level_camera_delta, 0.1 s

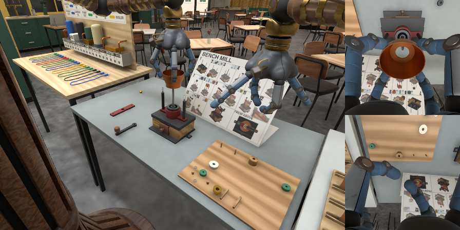R 272 294 524, 0 100 0, -6 0 100, 18, tips 0 -19 163, 146 0 157, 0 19 162, -146 0 158. L 3 275 793, 0 100 0, -100 0 -5, 89, tips 0 54 179, 54 0 179, 0 -55 179, -54 0 179. Base. Camera 1343, 0 52 85, 100 0 0

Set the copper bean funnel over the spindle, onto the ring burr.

R500500500500500500501t500500500i500500500m500500500r500500500 L499526500500500500485t500484495i477499493m500523493r522502493 B500500500
